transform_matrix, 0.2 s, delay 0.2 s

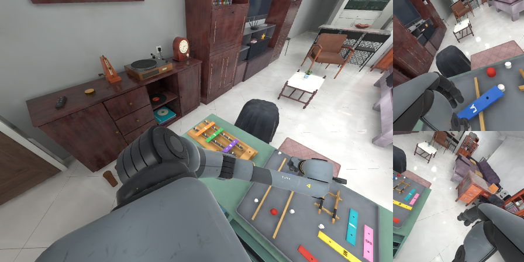R 336 -502 470, 0 0 -100, 100 0 0, 96, tips 17 -13 122, 29 106 123, 6 107 125, -18 107 121. L 675 107 55, 4 -9 -100, -74 -67 3, 29, tips 17 -24 123, 26 -69 125, 6 -70 125, -13 -40 67. Base. Head 62 46. Camera 88 71 681, 33 61 -72, 88 -47 0
right matrix: 0.000 1.000 0.000 0.336 1.000 0.000 0.000 -0.502 0.000 0.000 -1.000 0.470; gripper: 0.096; thumb: 0.017 -0.013 0.122; index: 0.029 0.106 0.123; middle: 0.006 0.107 0.125; ring: -0.018 0.107 0.121
left matrix: 0.673 -0.739 0.037 0.675 -0.734 -0.673 -0.088 0.107 0.090 0.033 -0.995 0.055; gripper: 0.029; thumb: 0.017 -0.024 0.123; index: 0.026 -0.069 0.125; middle: 0.006 -0.070 0.125; ring: -0.013 -0.040 0.067
base: 0.000 0.000 0.000
head: 1.082 0.802

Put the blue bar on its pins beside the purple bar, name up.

right matrix: 0.000 1.000 0.000 0.336 1.000 0.000 0.000 -0.501 0.000 0.000 -1.000 0.470
left matrix: 0.681 -0.732 0.001 0.683 -0.732 -0.681 -0.013 0.103 0.010 0.009 -1.000 0.040; index: 0.025 -0.068 0.125; middle: 0.006 -0.069 0.125; ring: -0.013 -0.040 0.066
